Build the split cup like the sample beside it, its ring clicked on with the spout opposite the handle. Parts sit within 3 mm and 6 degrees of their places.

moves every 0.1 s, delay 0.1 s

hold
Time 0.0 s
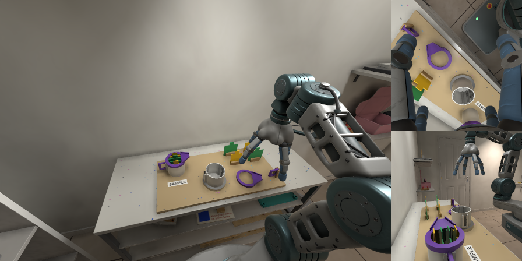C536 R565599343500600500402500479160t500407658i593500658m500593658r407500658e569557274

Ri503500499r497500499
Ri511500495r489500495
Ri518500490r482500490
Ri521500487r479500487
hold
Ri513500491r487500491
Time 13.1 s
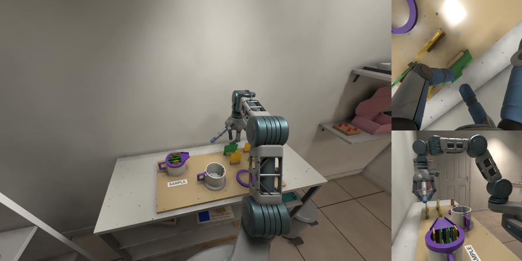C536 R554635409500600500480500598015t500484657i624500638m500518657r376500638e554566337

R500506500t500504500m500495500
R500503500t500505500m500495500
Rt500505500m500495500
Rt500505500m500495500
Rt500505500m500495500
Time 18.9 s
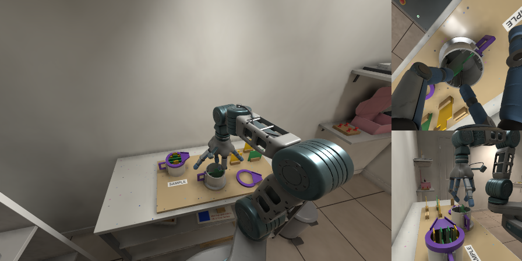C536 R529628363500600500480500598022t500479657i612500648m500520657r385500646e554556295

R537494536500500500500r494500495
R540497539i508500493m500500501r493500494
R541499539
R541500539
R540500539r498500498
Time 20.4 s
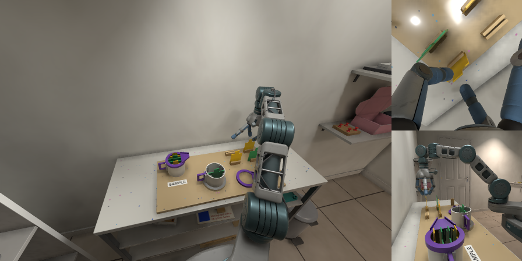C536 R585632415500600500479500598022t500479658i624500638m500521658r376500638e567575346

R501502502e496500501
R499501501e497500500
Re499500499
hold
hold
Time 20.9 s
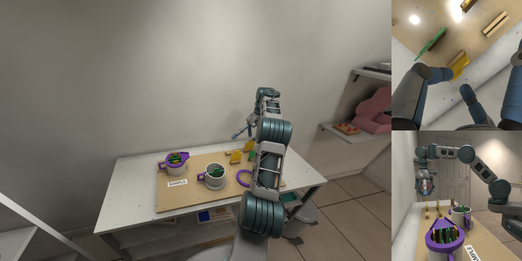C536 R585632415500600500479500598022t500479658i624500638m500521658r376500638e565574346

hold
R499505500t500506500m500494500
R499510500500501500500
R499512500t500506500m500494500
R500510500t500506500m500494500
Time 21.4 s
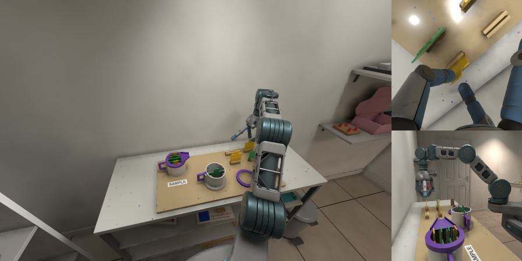C536 R584636415500600500480500598012t500485658i624500638m500515658r376500638e565574346

R500507500t500506500m500494500
R500503500t500506500m500494500
Rt500506499m500494499
Rt500504498m500494497
Rt500508494i497500502m500486491r503500503
R500499500t500513491i494500505m500478485r507500506
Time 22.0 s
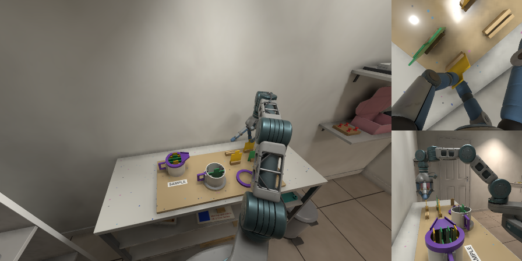C536 R585637415500600500480500598000t500491658i624500639m500510658r376500638e565574346

R500491500t500514491i493500506m500478485r507500506
R499481500i493500505m500479486r507500506
R498471498i493500505r507500505e501502500
R495465495i493500505r507500505e500500499
R485464488i493500505r507500505e494492491
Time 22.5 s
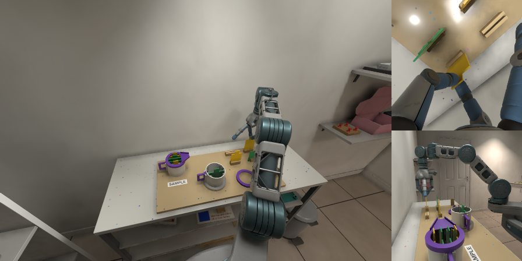C536 R584628415500600500480500598000t500492656i614500646m500508657r386500646e565574346

R474465481i493500505r507500505
R466471475i493500504r507500505
R463477472i493500504r505500503
R461483470i493500504r501500501
R460487469i493500504r498500499
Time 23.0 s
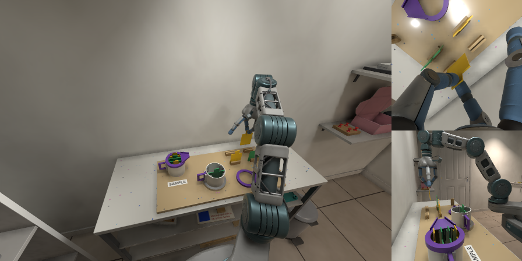C536 R569613403500600501480499598000t500492656i604500653m500508657r395500653e557563331

R459490469r500500499
R459493469499500500500r498500499
R458495469
R458497468r503500501
R458499468r501500500
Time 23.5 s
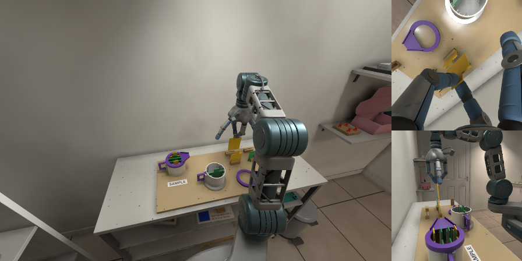C536 R547609387500600501480499598000t500492656i598500656m500508657r392500651e549556314

R459502469
R460505470r504500502
R462507472r506500503
R471508478
R482509486r505500502e502500493
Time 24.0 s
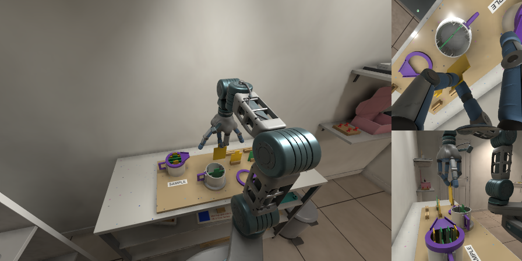C536 R526611371500600500480499598000t500492656i598500656m500508657r398500654e546556302

R492507494
R498504499
R500502500
R500501500
hold
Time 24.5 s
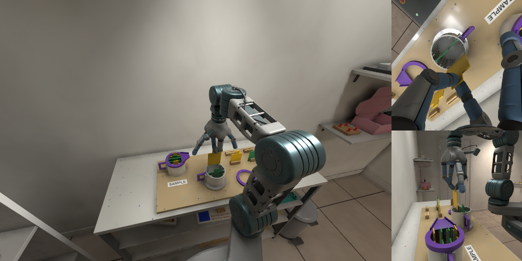C536 R523614368500600500480500598000t500492656i598500656m500508657r402500655e547556301

hold
R500503501
R501506502
R501506502
R500505501
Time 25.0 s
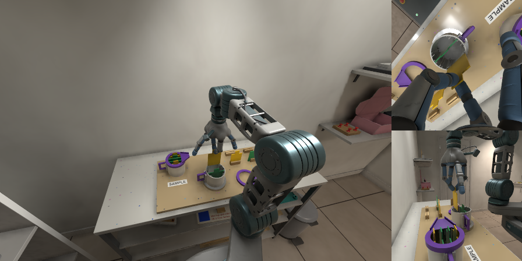C536 R523616369500600500480500598000t500492656i598500656m500508657r402500655e547556301

R500506500
R500508499
R500513499
R501519498
R501526498
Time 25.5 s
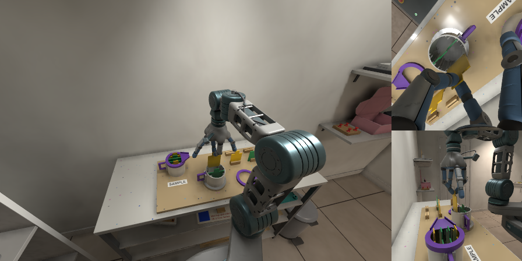C536 R523621369500600500480500598000t500492656i598500656m500508657r402500655e547556301

R500531498
R500530499
R500525499
R500517500
R500510500
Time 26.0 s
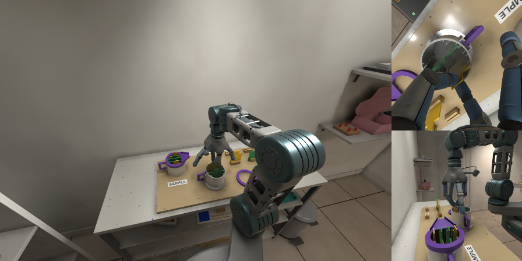C536 R523636368500600500480500598000t500492656i598500656m500508657r402500655e547556302

hold
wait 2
Rt500510494m500484490r501500500
R500500500t500503498m500494497r501500500
R500497500t500499500m500501500r499500500
R500494500t500497500m500503500r499500500
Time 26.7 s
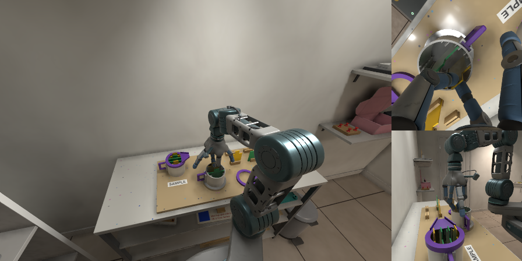C536 R523637368500600500480500598000t500491657i598500656m500509657r403500655e547556302

R501489500500498500500t500495500m500505500
R502485501500495500500t500482500i513500493m500518500r488500493
R506485504500489500500t500478500i518500489m500522500r485500491
R511487507500485500500t500483500i518500488m500518500r485500491
R514491509500482500500r488500492
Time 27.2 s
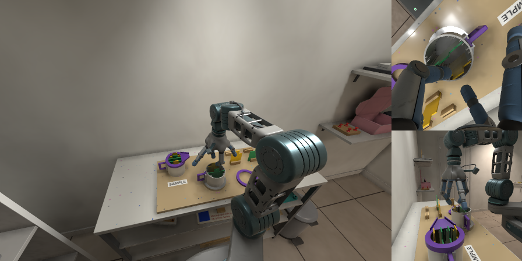C536 R526630370500600500466500594040t500470657i613500647m500529657r389500648e548556302

R514494509500482500500t500498501i507500494r490500493
R514496509500482500500i507500494r491500493
R514496509500482500500i506500495r493500494
R514497509500482500500
R513498509500482499500i502500498
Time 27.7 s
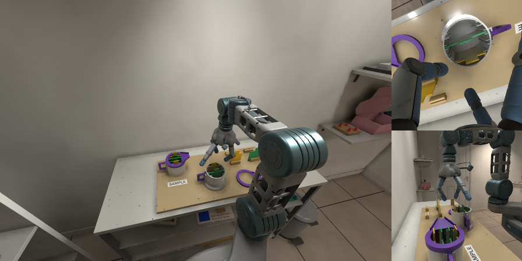C536 R533627375499600500437500577046t500467658i623500639m500532657r377500639e550556305

R513498509501482499500i501500499
R513498509501482500500
R514499508500482500500
R513499509500482500500
R512499509500482500500
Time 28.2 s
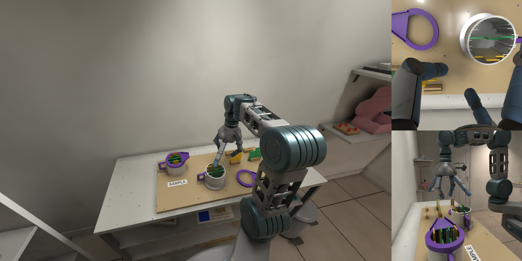C536 R540627379500600500414500552046t500467658i624500638m500532657r376500638e552556308

R513500508500483500500
R514500508500483500500
R514500508501482500500
R514501509501482500500
R514502509500482499500
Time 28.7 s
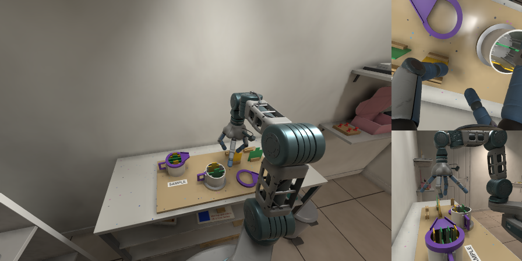C536 R547627384499600500402499521046t500467658i624500638m500532657r376500638e555557312

R514502510500482499500
R514503509500482500500
R515504509501482500500
R515505510501483500500
R512508508500487500500
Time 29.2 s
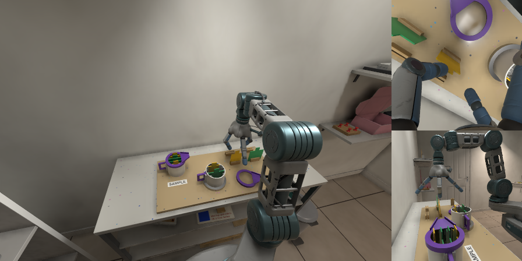C536 R555629389500600500401500488046t500467658i624500638m500532657r376500638e558558317

R509511506500491500500
R505509503
R502505501
R500502500
R500501500
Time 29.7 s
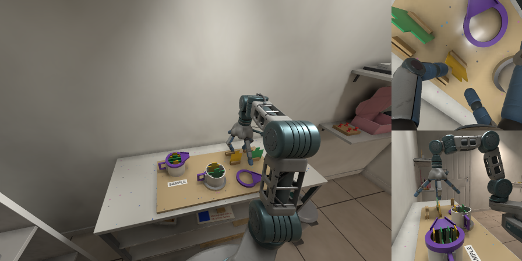C536 R558632390500600500402500480046t500467658i624500638m500532657r376500638e559559319

hold
hold
R499506500500499500500t500506500m500496500
R499511500
R499512500t500506499m500496500
R500510500t500506499m500496500
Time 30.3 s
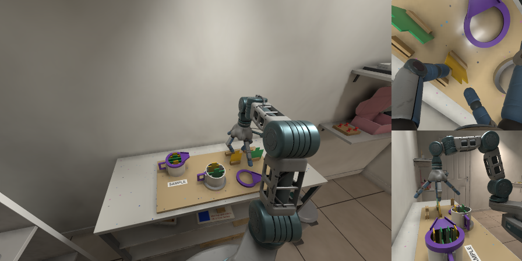C536 R558635390500600500402500479038t500473658i624500638m500530657r376500638e559559319

R500506500t500505500m500496500
R500503500t500504500m500496500
Rt500504500m500496500
Rt500505500m500496500
Rm500496500
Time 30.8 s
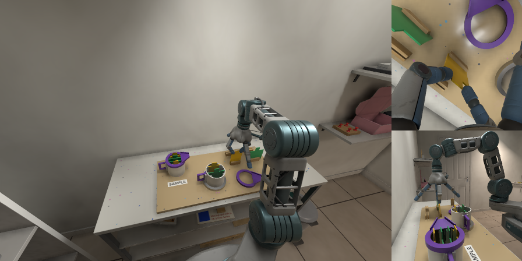C536 R558638391500600500402500479026t500479657i624500638m500524657r376500638e559559320

R500499500t500499500m500495500
R500491500t500504498i498500501m500492497r501500501
R500482500t500510494i494500505m500484492r505500504
R500475500t500516492i493500506m500479488r507500506
R498471498i493500505
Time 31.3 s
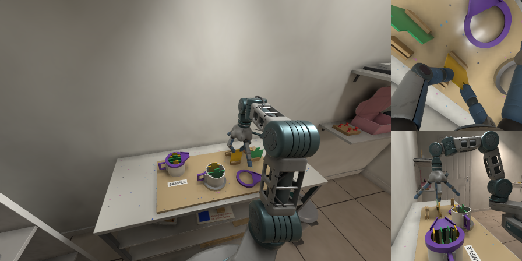C536 R558633391500600500402500479021t500481657i621500641m500521657r379500640e559559319

R490469489t500515493i493500505r507500505
R481470478i493500505r507500505
R474472470i493500505m500479489r507500505
R471474467t500514493i493500505r507500505
R470476466i493500504r507500505e500496473
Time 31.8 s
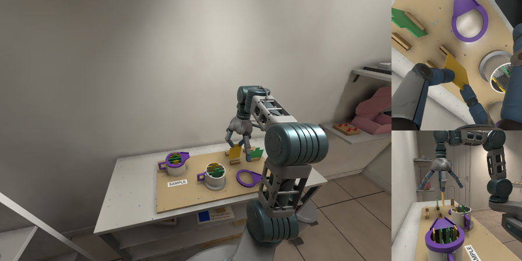C536 R549617381500600501402500479020t500482656i611500648m500521657r389500648e556556307

R469478465i493500504r507500504e501498475
R469482464i492500504r507500504
R468488463r507500504
R468496463i495500503r507500504
R471506467
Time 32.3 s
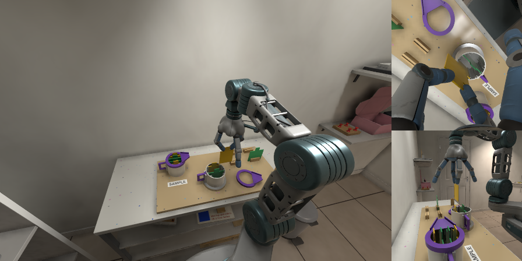C536 R533608362500600501402500479020t500482656i601500654m500521657r398500654e557556294

R481514478i497500502m500478488
R491517490
R497512497
R499506499
hold
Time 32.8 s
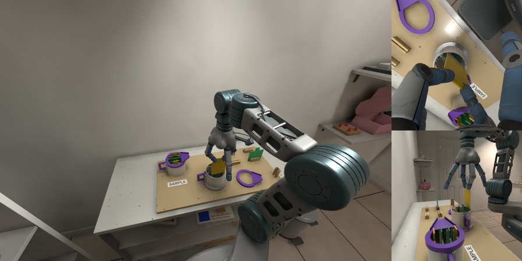C536 R526614354500600500402500479020t500482656i598500656m500521657r402500656e559557290

hold
R500500500
hold
hold
hold
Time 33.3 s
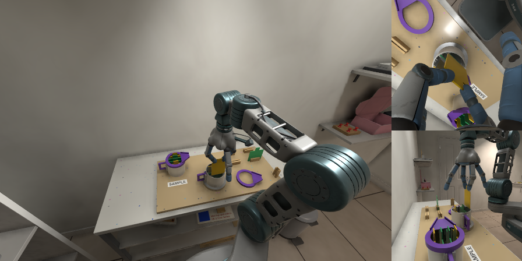C536 R526615354500600500402500479020t500482656i598500656m500521657r402500656e558557290

R499502502
R499505502
R500506502
R500505500
R500506500
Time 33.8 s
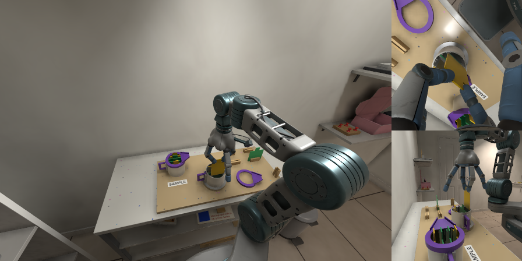C536 R525617355500600500402500479020t500482656i597500656m500521657r402500656e558557291

R500508500
R501513499
R502519499
R502526499
R502531499
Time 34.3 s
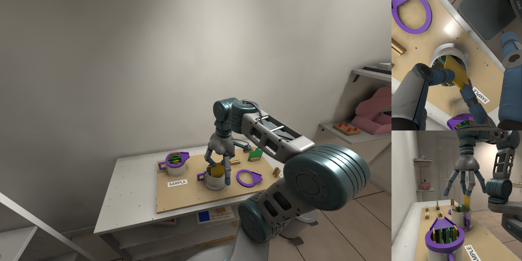C536 R526624355500600500402500479020t500482656i597500656m500521657r402500656e559557290

R501530500
R501525500
R500517500
R500510500
hold
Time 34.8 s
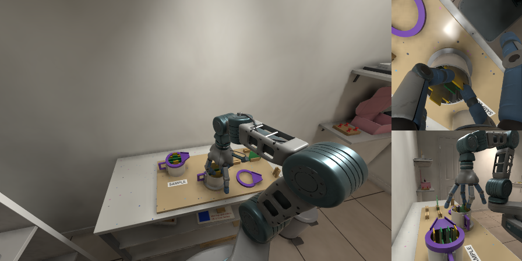C536 R526637354500600500402500479020t500482656i597500656m500521657r402500656e558556292

R500501500
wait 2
R500500500t500510495m500483491
R500499500t500503499m500494498
R500497500t500499500m500501500
R500494500t500497500m500503500
R500488500t500495500m500505500
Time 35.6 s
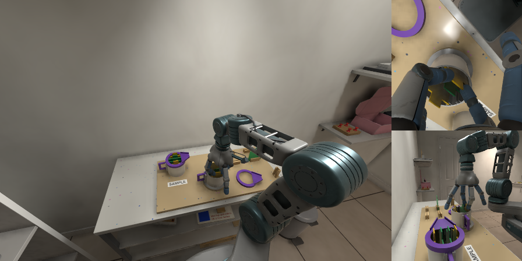C536 R526636354500600500402500479023t500480657i597500656m500523657r402500656e558557291

R501482501t500487500i513500493m500512500r487500493
R509480506i517500490m500509500r485500491
R520482513t500492500i518500489m500506500r485500491
R531488521i514500490m500501500r488500491
R539493527i511500491r488500491
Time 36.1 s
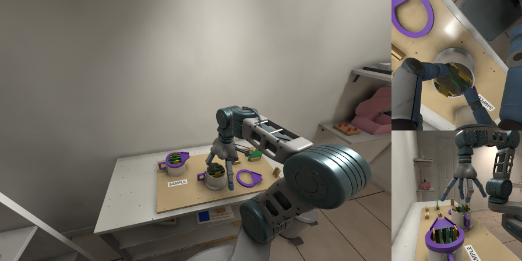C536 R532628358499600500402499479046t500468657i614500647m500533657r388500648e558556292

R542497530i508500493r490500492
R543498530r493500494
R543499530
R543500529501501499500
R543501529
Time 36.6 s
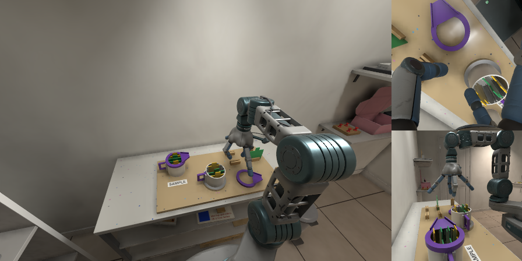C536 R554626374499600499402499479046t500467657i623500639m500532657r377500639e559556304

R543501530
R543503530
R543504530
R541506529
R538508528
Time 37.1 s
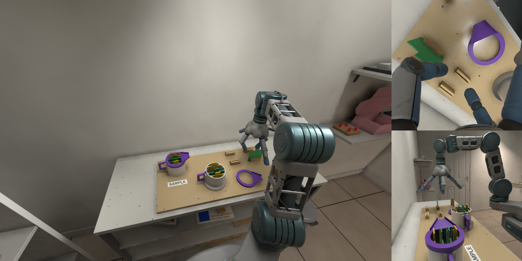C536 R577627389499600500402499480046t500467657i623500639m500532657r376500639e566560320

R529510521
R518511513
R508508506
R502505503
R499503501
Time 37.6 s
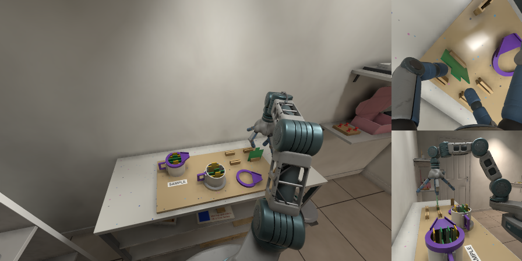C536 R589632397500600500402500480046t500467657i623500639m500532657r376500639e570564327

Re503501499
hold
hold
hold
hold
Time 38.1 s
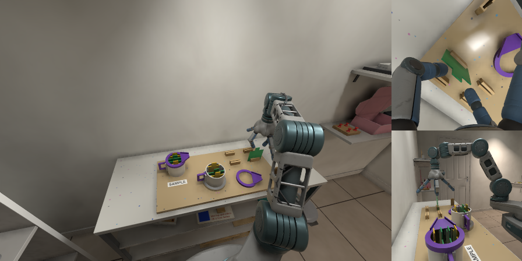C536 R588632397500600500402500480046t500467657i623500639m500532657r376500639e570565327

hold
R500505499t500504500m500495500
R500510499
R500512500t500504500m500495500
R500510500t500504500m500495500
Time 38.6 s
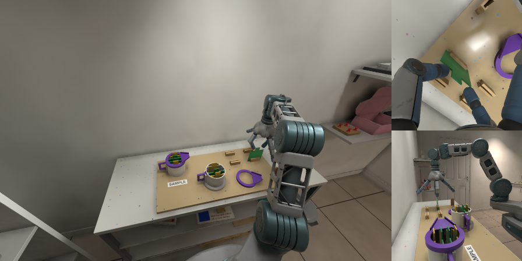C536 R588636397500600500402500480038t500471657i623500639m500528657r376500639e571565327

R500507500t500504500m500495500
R500503500t500504500m500495500
Rt500504500m500495500
Rt500504500m500495500
Rt500504500m500495500
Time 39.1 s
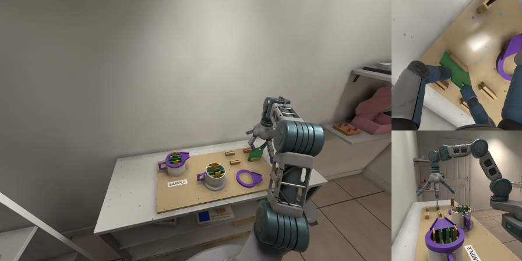C536 R588638397500600500402500480025t500477657i623500639m500521657r376500639e571565327

R500498500t500504500m500495500
R500490500t500502499m500495498
R500480500t500507496i496500504m500487493r502500502
R498472499t500512493i493500506m500479488r506500505
R494468497t500514492m500478487r507500506
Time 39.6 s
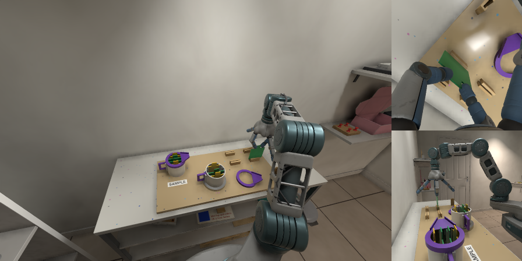C536 R588630397500600500402500480021t500479657i621500641m500518657r378500640e570564326

R480469490t500514493i493500505m500479488r507500506
R465472482i493500505r507500505
R456476477t500513494i493500505r507500505
R453479475i493500505r507500505
R452483475i493500505r507500505
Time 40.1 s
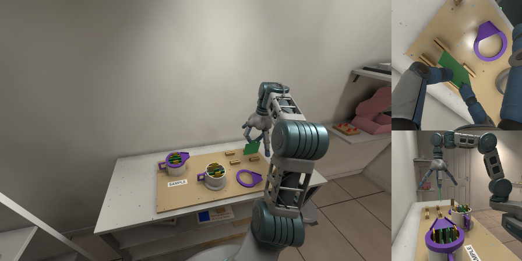C536 R571616388500600501402500480020t500479656i610500649m500518657r389500648e562558316

R451485475i493500504r507500505
R450486475i493500504r505500503
R450488474r501500500
R450490474i495500503r498500499
R450492474i496500502r501500500
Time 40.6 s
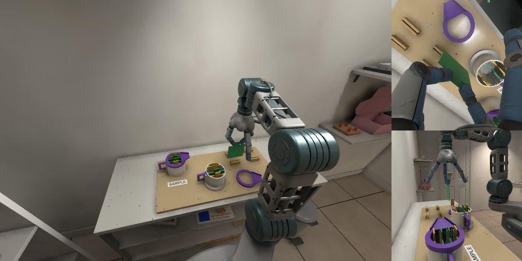C536 R544610374500600501402500480020t500479656i602500654m500518657r394500652e555556303

R450497475r503500502
R453504476r502500501
R465511483i498500501r502500501
R480515490
R492512496
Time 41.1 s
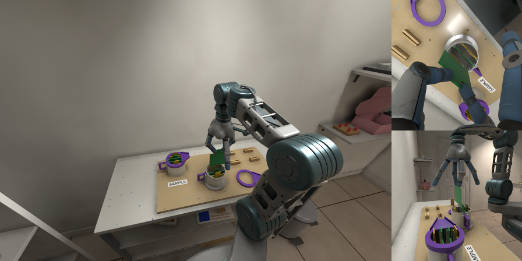C536 R525613364500600500402500480020t500479656i598500656m500518657r397500653e553556298

R497506498r502500501
hold
R500501500
hold
Rm500478487r502500501
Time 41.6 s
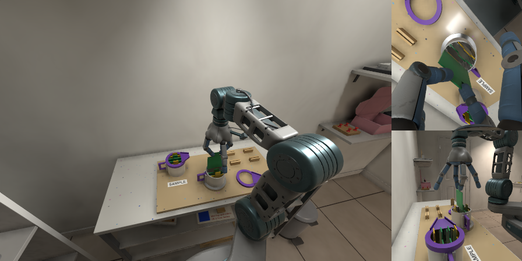C536 R524615363500600500402500480020t500479656i597500656m500518657r398500654e553556298

hold
hold
R499502501
R498504502
R498505501
R499505500
